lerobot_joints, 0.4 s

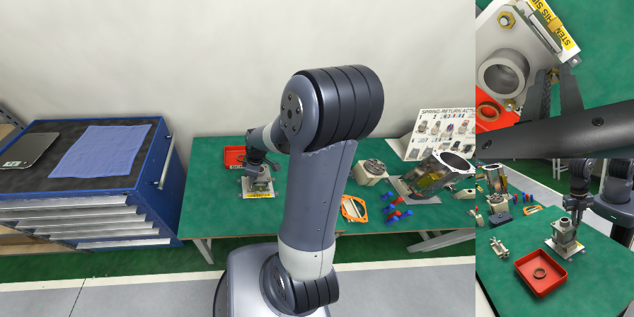R joints -10 29 106 0 46 121, 423 64 140, 0 0 -100, -93 36 0, 13. Torso joints 532. Base. Head -3 50. Camera 18 150 753, 64 -3 -77, -5 -100 0
{"j1.pos": -10.0, "j2.pos": 28.8, "j3.pos": 105.6, "j4.pos": -0.1, "j5.pos": 45.5, "j6.pos": 121.3, "grip.pos": 11, "t1.pos": 531.6, "forward.pos": 0.0, "left.pos": 0.0, "turn_left.pos": 0.0, "pan.pos": -3.0, "tilt.pos": 50.0}

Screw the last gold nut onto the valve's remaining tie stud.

{"j1.pos": -9.9, "j2.pos": 28.9, "j3.pos": 105.4, "j4.pos": -0.1, "j5.pos": 45.7, "j6.pos": 164.8, "grip.pos": 20, "t1.pos": 531.6, "forward.pos": -0.2, "left.pos": 0.1, "turn_left.pos": 0.0, "pan.pos": -2.9, "tilt.pos": 49.9}
